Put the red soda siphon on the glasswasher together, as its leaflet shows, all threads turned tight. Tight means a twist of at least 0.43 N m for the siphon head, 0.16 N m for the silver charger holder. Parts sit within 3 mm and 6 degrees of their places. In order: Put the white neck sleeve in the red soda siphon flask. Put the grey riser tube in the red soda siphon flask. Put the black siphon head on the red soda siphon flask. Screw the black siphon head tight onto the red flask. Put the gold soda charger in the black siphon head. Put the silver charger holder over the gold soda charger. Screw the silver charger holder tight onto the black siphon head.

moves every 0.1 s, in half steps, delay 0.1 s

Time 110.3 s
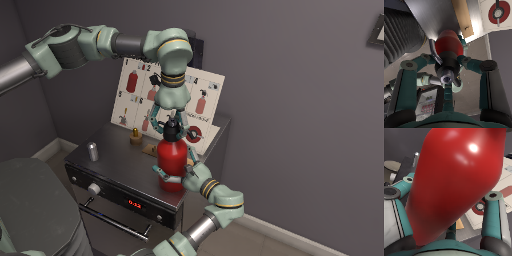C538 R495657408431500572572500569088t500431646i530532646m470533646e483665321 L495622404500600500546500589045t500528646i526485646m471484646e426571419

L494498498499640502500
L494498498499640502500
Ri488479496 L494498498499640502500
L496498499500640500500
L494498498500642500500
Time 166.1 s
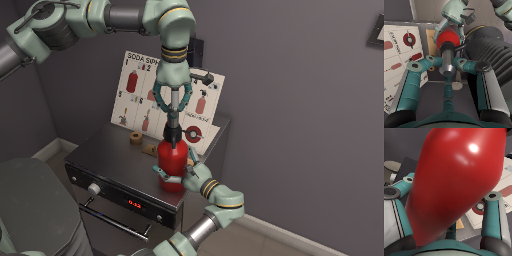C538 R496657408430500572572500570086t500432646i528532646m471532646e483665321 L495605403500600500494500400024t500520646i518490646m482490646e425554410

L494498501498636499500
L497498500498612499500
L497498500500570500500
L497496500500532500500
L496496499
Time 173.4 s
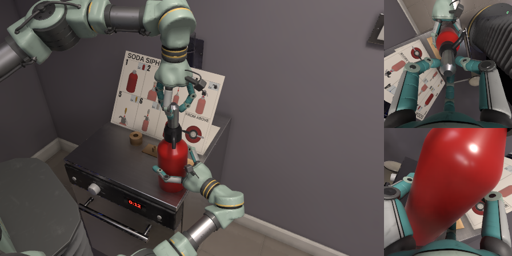C538 R495657408430500572572500570086t500432646i528532646m472532646e483665321 L495605403500600500483500402032t500525645i517484645m476493645e425555410

L496498499501382498500i505501501m500496501
L496498499501382498500t500501501m500496501
L496498499500382500500i503501501m500497501
L496498499500382500500t500501501i502501501m500497501
L496498499500382500500t500501500
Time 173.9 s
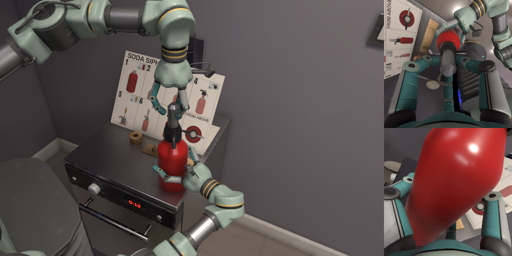C538 R495657408430500572572500570086t500432646i528532646m472532646e483665321 L495605403500600500569500428036t500526647i522485647m477488646e425555410

L496498499500402500500i501501500e506514502
L496498499500438500500
hold
hold
hold
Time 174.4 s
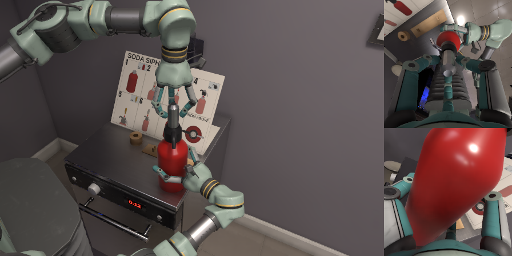C538 R495657408430500572572500570086t500432646i528532646m472532646e483665321 L495606403500600500593501464037t500527646i523486647m477487647e426556411

hold
Lt500497500i496503500m504502500
Lt500496500
Lt500496500i496503500m505502500
Lt500496500i495503500m505502500
Lt500496500i495503500m504502500
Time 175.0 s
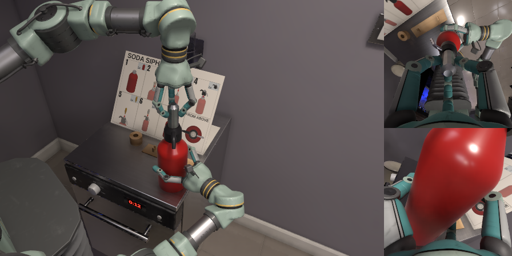C538 R495657408430500572572500570086t500432646i528532646m472532646e483665321 L495605403500600500593501464029t500523646i519489647m481489647e426556411

Lt500496498i494503497m506503497
Lt500487493i482510489m518510489
Lt500477488i471516480m528516480
L497496500500506497500t500475486i468518476m530518477
L497496500500536497500t500476487i469518477m530518478
L496496499500568500500
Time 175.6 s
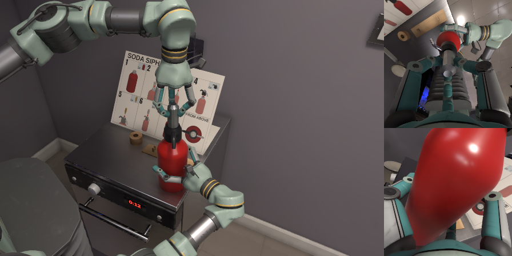C538 R495657408430500572572500570086t500432646i528532646m472532646e483665321 L495606403500600500593500462023t500520645i517490646m483490646e425557411

L496496499500594500500i470518478
L497496498500598500500i472520479m532515478
L497496498500574500500i475522479m534512478
Li479525480m536508478
Lt500479489i482527482m532504482
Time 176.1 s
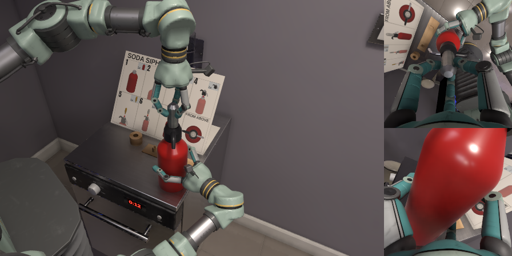C538 R495657409431500572572500569086t500432646i528532645m472532646e483665321 L495606403500600500557500418023t500520645i511484645m481498645e425556411

Lt500478488i481530480m533503481
Lt500476487i480531478m535503480
Li480532478m535502480
Li480533478m535501480
L496496499500508500500
